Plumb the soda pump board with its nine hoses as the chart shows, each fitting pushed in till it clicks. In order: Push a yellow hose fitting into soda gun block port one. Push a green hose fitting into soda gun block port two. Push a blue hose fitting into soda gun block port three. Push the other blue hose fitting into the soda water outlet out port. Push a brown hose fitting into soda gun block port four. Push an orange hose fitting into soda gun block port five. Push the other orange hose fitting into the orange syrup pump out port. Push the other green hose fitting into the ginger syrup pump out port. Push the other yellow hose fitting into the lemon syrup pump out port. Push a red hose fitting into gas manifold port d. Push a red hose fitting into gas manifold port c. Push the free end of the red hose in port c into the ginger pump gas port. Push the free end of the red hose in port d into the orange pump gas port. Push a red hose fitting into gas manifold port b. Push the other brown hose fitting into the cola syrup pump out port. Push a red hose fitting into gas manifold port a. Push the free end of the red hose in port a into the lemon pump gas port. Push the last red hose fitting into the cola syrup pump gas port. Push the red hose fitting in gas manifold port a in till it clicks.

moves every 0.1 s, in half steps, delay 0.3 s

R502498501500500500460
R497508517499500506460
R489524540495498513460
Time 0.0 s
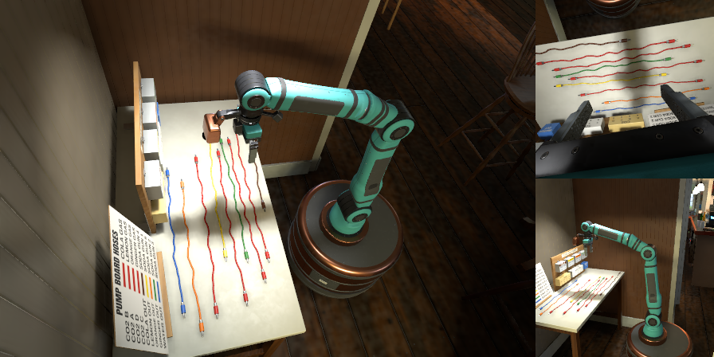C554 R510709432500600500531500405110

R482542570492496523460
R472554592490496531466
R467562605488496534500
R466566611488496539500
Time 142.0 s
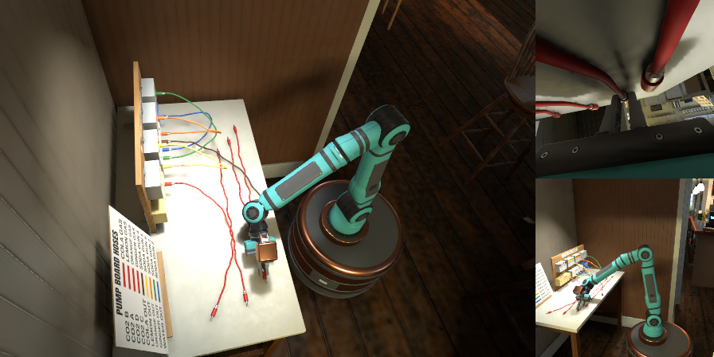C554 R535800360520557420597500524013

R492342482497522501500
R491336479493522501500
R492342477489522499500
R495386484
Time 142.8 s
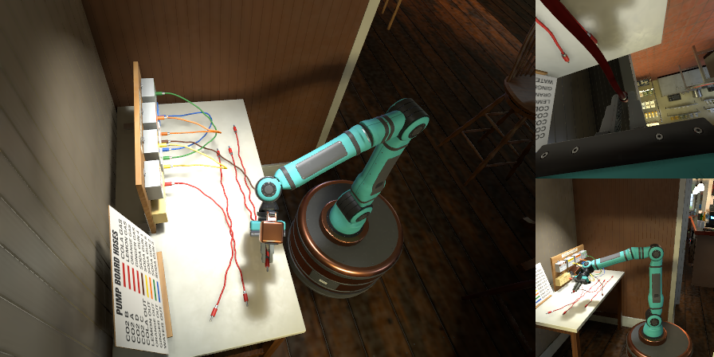C554 R533757355504554416600500505012

hold
R500490500499502502500
R498444492493508501500
R494388485486516501500
R493346480479520500500
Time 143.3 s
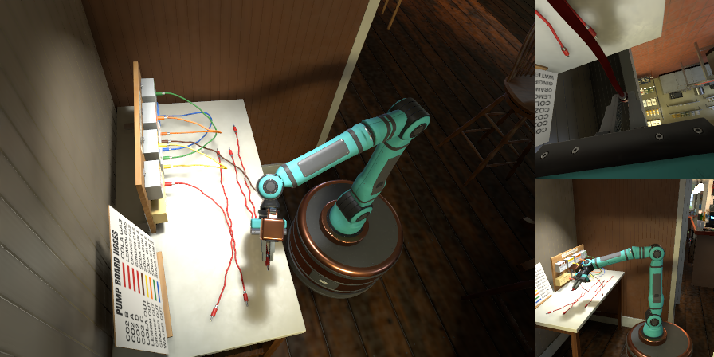C554 R533755355503553415600500504012

R492332477474522502500
R490330476469524503500
R491328475466524504500
R490326476465524506500
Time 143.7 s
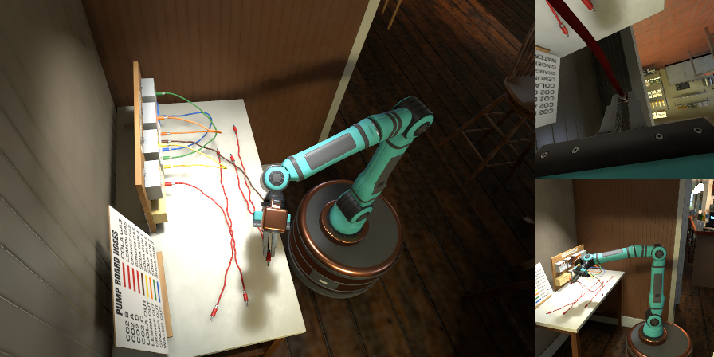C554 R531734352495545411600500494012

R490324476464524507500
R489324478464524507500
R491324479466524508500
R488326480467524509500
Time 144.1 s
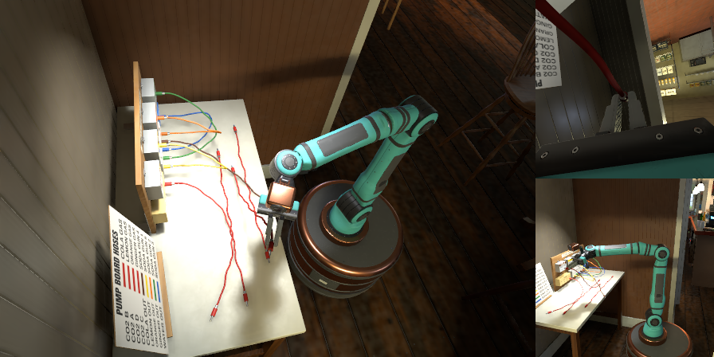C554 R529705348481527405598500481012

R488326480469522510500
R489328478471522511500
R489328478475524509500
R490330476479524509500
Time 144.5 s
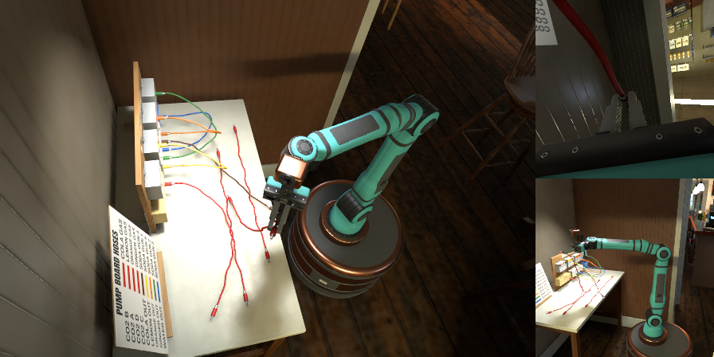C554 R527676344468508406595500468012

R489332478484524507500
R484344496489524508500
R477368521493522505500
R469434565496522503500
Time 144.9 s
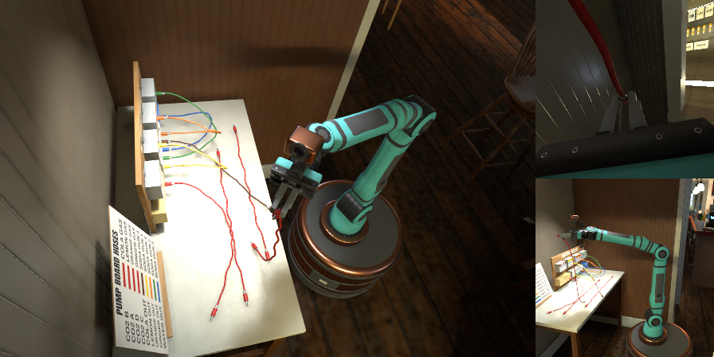C554 R525648340455495411589500455012

R461508599501520498500
R453574609507520495500
R450612603511520492500
R447634587516520488500
